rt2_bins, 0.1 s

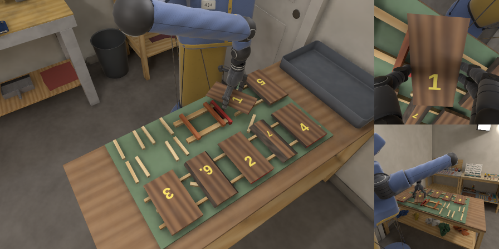R 493 16 97, -1 1 -100, -77 64 1, 108, tips 0 -69 177, 15 61 178, -15 61 178. Base. Camera 1326 -326 1032, -59 9 -80, 14 99 1

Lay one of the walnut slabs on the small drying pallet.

0 136 113 129 127 128 157 99 128 128 128 128 128 128 128 128 128 128 128 128
